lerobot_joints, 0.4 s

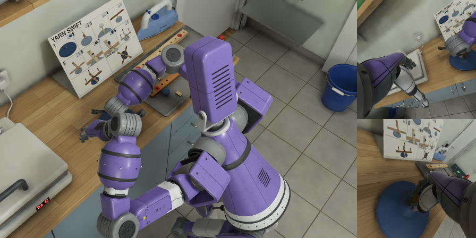R joints 137 2 -108 87 85 -104 143, 520 8 70, 0 -1 -100, 46 -89 0, 25, tips 14 25 124, 24 64 126, 5 67 126, -10 42 56. L joints 153 72 -62 121 100 -110 50, 375 280 336, 0 0 -100, -100 0 0, 96, tips 15 12 123, 21 -106 124, 4 -106 125, -13 -107 122. Torso joints 347. Base. Camera -130 843 1465, 25 -55 -80, -86 -50 8
{"right_j1.pos": 137.5, "right_j2.pos": 2.0, "right_j3.pos": -107.8, "right_j4.pos": 87.0, "right_j5.pos": 85.0, "right_j6.pos": -104.5, "right_j7.pos": 143.0, "right_grip.pos": 26, "right_thumb_x.pos": 14.1, "right_thumb_y.pos": 25.0, "right_thumb_z.pos": 124.1, "right_index_x.pos": 24.5, "right_index_y.pos": 64.3, "right_index_z.pos": 125.7, "right_middle_x.pos": 5.3, "right_middle_y.pos": 66.6, "right_middle_z.pos": 125.8, "right_ring_x.pos": -9.9, "right_ring_y.pos": 42.3, "right_ring_z.pos": 55.9, "left_j1.pos": 152.9, "left_j2.pos": 72.4, "left_j3.pos": -62.3, "left_j4.pos": 121.0, "left_j5.pos": 100.0, "left_j6.pos": -109.6, "left_j7.pos": 49.9, "left_grip.pos": 100, "left_thumb_x.pos": 15.0, "left_thumb_y.pos": 12.1, "left_thumb_z.pos": 123.0, "left_index_x.pos": 21.1, "left_index_y.pos": -105.7, "left_index_z.pos": 124.2, "left_middle_x.pos": 4.0, "left_middle_y.pos": -106.2, "left_middle_z.pos": 125.3, "left_ring_x.pos": -12.5, "left_ring_y.pos": -106.9, "left_ring_z.pos": 121.6, "t1.pos": 346.8, "forward.pos": 0.0, "left.pos": 0.0, "turn_left.pos": 0.0}

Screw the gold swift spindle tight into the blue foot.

{"right_j1.pos": 140.8, "right_j2.pos": 13.5, "right_j3.pos": -109.2, "right_j4.pos": 106.7, "right_j5.pos": 69.4, "right_j6.pos": -86.7, "right_j7.pos": 116.4, "right_grip.pos": 34, "right_thumb_x.pos": 14.0, "right_thumb_y.pos": 22.7, "right_thumb_z.pos": 124.0, "right_index_x.pos": 24.2, "right_index_y.pos": 68.2, "right_index_z.pos": 125.6, "right_middle_x.pos": 5.5, "right_middle_y.pos": 70.1, "right_middle_z.pos": 125.8, "right_ring_x.pos": -9.9, "right_ring_y.pos": 42.2, "right_ring_z.pos": 55.8, "left_j1.pos": 153.1, "left_j2.pos": 72.3, "left_j3.pos": -62.3, "left_j4.pos": 120.9, "left_j5.pos": 100.0, "left_j6.pos": -109.7, "left_j7.pos": 49.9, "left_grip.pos": 100, "left_thumb_x.pos": 15.0, "left_thumb_y.pos": 12.1, "left_thumb_z.pos": 123.0, "left_index_x.pos": 21.1, "left_index_y.pos": -105.7, "left_index_z.pos": 124.2, "left_middle_x.pos": 4.0, "left_middle_y.pos": -106.2, "left_middle_z.pos": 125.3, "left_ring_x.pos": -12.5, "left_ring_y.pos": -106.9, "left_ring_z.pos": 121.6, "t1.pos": 345.8, "forward.pos": -0.2, "left.pos": -0.1, "turn_left.pos": 0.0}
